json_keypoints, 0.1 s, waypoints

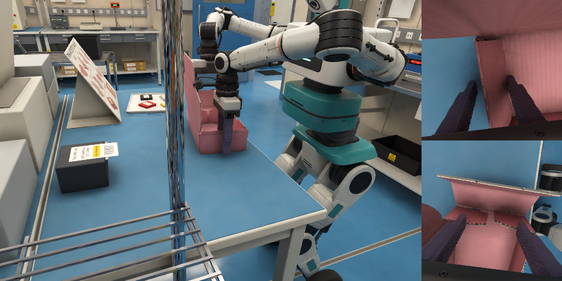R 438 -118 79, 1 12 -99, -100 7 0, 85. L 457 108 21, 1 4 -100, -8 -100 -4, 51. Base. Camera 746 837 431, -28 -85 -45, -95 30 3
{"right": {"points": [436.8, -132.6, 198.2, 490.5, -121.4, 79.2, 385.4, -114.0, 79.1]}, "left": {"points": [455.9, 103.4, 141.3, 454.5, 72.6, 20.1, 460.1, 142.8, 22.7]}, "base": [0.0, 0.0, 0.000]}

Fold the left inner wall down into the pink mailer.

{"right": {"points": [433.7, -132.1, 180.1, 487.4, -122.8, 60.6, 381.2, -115.3, 60.9]}, "left": {"points": [457.8, 105.1, 141.1, 457.5, 95.7, 20.7, 459.6, 123.2, 21.7]}, "base": [0.0, -0.2, -0.001]}
